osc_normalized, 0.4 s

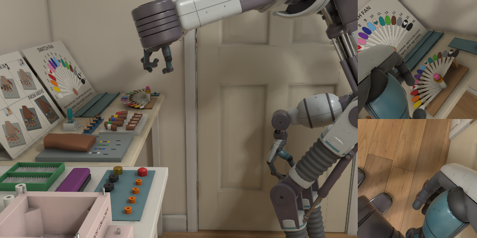R 166 -155 446, -62 -13 -77, 75 17 -63, 37, tips 21 29 153, 30 87 155, 6 87 154. L 613 216 930, 2 0 -100, -99 -10 -2, 30, tips 24 -23 134, 24 -93 136, 9 -54 93. Base. Camera -383 1488 1204, 55 -79 -28, -82 -57 -2

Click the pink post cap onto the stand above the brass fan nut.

[0.000, 0.000, 0.000, 0.000, 0.000, 0.000, 0.38, 0.000, 0.000, 0.000, 0.000, 0.000, 0.000, 0.000, 0.000, 0.000, -0.279, 0.111, 0.102, 0.011, 0.013, 0.087, 0.49, 0.000, 0.000, 0.000, 0.000, 0.000, 0.000, 0.000, 0.000, 0.000, 0.000, 0.000, 0.000]
